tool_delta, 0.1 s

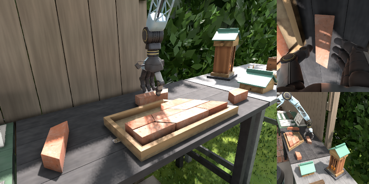R 69 294 888, 0 100 0, -46 1 89, 65, tips 0 -45 176, 30 43 178, 0 43 178, -30 43 178. Base. Camera 363, -1 33 95, 100 4 0

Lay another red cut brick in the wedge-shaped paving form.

R499500514500500500491t500505500i500495500m500495500r500495500 B500500500
